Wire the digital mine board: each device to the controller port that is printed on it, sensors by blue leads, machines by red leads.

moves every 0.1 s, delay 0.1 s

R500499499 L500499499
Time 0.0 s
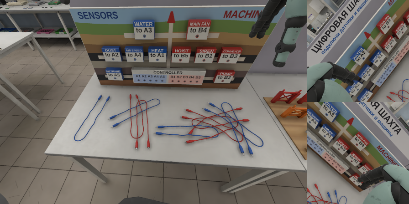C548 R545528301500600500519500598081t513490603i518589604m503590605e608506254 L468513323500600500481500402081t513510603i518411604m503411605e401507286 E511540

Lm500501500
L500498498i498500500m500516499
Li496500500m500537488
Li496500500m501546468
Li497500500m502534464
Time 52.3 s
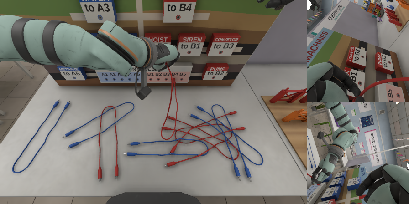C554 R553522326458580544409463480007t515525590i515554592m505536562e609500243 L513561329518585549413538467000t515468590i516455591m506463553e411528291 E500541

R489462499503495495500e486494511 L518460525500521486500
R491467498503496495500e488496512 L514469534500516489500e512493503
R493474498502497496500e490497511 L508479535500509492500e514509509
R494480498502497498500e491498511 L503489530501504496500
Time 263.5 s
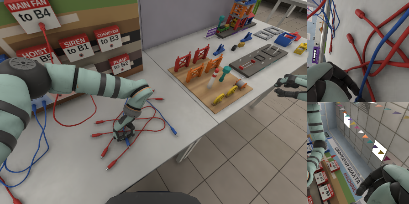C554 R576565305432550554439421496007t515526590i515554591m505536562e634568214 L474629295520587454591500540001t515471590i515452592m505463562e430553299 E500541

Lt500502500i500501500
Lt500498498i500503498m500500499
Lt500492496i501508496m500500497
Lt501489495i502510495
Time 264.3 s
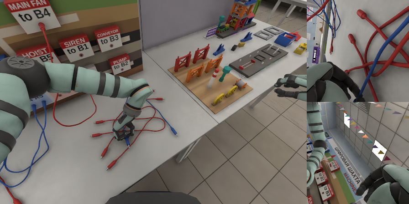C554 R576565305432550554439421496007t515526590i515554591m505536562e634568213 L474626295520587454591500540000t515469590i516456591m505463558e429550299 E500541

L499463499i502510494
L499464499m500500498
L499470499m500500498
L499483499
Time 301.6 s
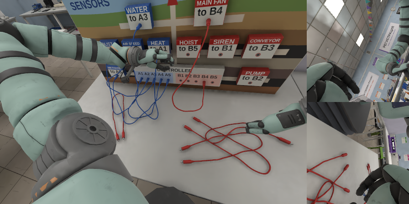C549 R559600297485587548404499472007t515526590i515554591m505536562e604570215 L505566336585552488459578547007t515474590i515446591m506463563e411521317 E549541

R500502498500499499500
hold
hold
hold
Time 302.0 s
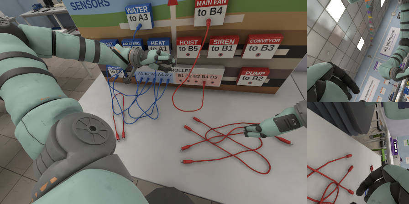C549 R559602297485587548404500471007t515526590i515554591m505536562e603572215 L506566335585550486461579548007t515474590i515446591m506463563e412522319 E549541

B500499503
B500497513
B501493527
B501490540
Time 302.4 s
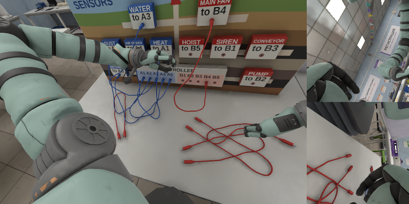C549 R559602297486587548404500471007t515526590i515554591m505536562e603572214 L506566335585551486461579548007t515474590i515446591m506463563e413522320 E549541

B501487551
B502484560
B502483567
B502482571
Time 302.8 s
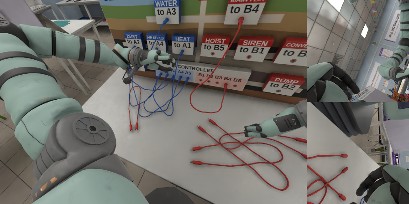C549 R559602297486587548404500471007t515526590i515554591m505536562e603572213 L506566335585551486461579548007t515474590i515446591m506463563e414522321 E549541

B502482572
B503482570
R500499498 B502483565
B502485558
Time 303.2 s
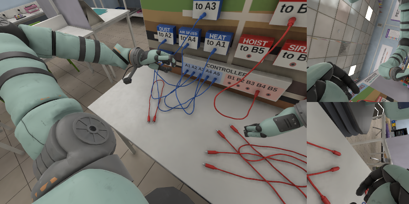C549 R559602297486587548404500471007t515526590i515554591m505536562e603572213 L506566335585550486461579548007t515474590i515446591m506463563e414522321 E549541

B501488549
B501491537
B501494524
B500497511
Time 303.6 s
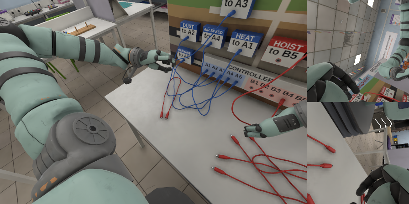C549 R559603297486587548404500471007t515526590i515554591m505536562e603572215 L506566335585551486461579548007t515474590i515446591m506463563e413523320 E549541

hold
hold
hold
hold
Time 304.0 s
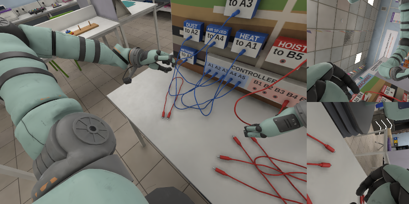C549 R559603297486587548404500471007t515526590i515554591m505536562e603572215 L506566335585551486461579548007t515474590i515446591m506463563e412522319 E549541

E493500
E472503
E441506
E408510
E384512
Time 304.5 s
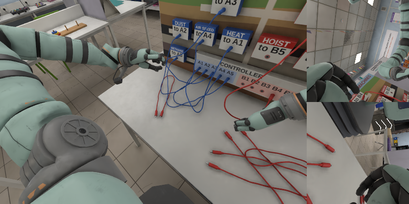C551 R548602305478587545410500457007t515526590i515554591m505536562e604571231 L490565335586551499454579542007t515474590i515446591m506463563e399522304 E540542

E374513
E380512
E401510
E435507
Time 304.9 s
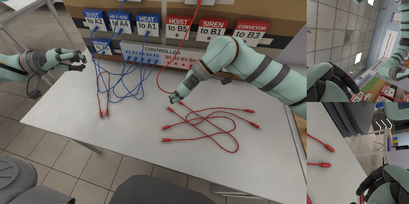C557 R508600318461587530439500421007t515526590i515554591m505536562e591569278 L442563319578551538441579517007t515474590i515446591m506463563e375520251 E513545

hold
hold
hold
hold
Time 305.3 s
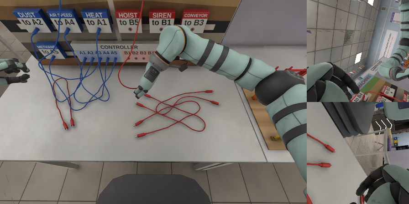C559 R488599318455587521458500409007t515526590i515554591m505536562e578568297 L424563305567551554438579503007t515474590i515446591m506463563e373519224 E500546

hold
hold
R502515499
R502531500500501500500
R501533500
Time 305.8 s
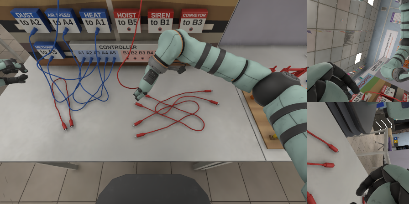C559 R488604318455587521458500409007t515526590i515554591m505536562e578570297 L423563305567551554438579503007t515474590i515446591m506463563e373519223 E500546

R501527499
R501515499
hold
hold
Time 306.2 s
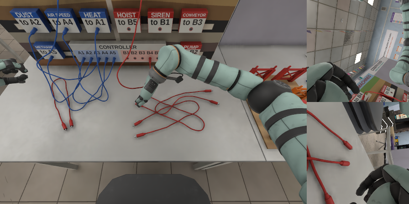C559 R488614318455587521457500410007t515526590i515554591m505536562e577575295 L423563305567551554438579503007t515474590i515446591m506463563e373519223 E500546

hold
R502512499
R502525499
R502525499501499501500
R501520499
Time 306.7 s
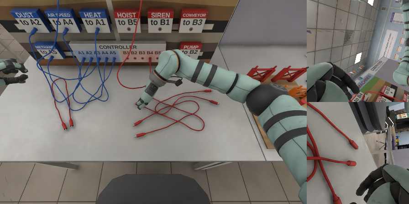C559 R488622318455587521457500410007t515526590i515554591m505536562e577580293 L423563305567551554438579503007t515474590i515446591m506463563e373519223 E500546

R501516499500500500500
R501512499
R501506499
hold
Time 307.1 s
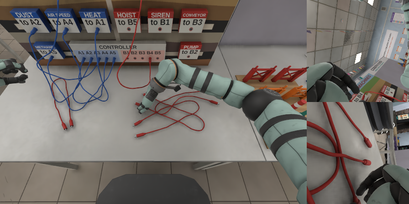C559 R488628318455587521458500409007t515526590i515554591m505536562e576582292 L423563305567551554438579503007t515474590i515446591m506463563e373519223 E500546

Rt500504501i500496501
hold
Rt500504500i500496500
Ri501495500
